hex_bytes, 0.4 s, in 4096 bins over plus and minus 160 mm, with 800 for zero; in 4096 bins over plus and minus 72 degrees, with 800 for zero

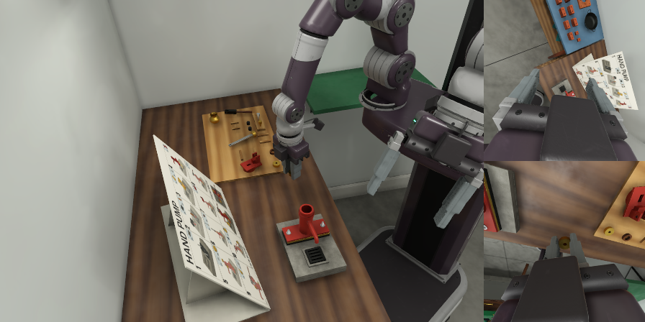R 84 720 769, 5 100 4, -59 -1 81, 23. L 209 412 363, -42 86 -28, -86 -29 41, 94. Base. Camera 815, -5 66 75, 100 8 0

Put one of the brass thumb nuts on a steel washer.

8F82D475C7E882A8C1FFF8027FB7FF800800800000800800800
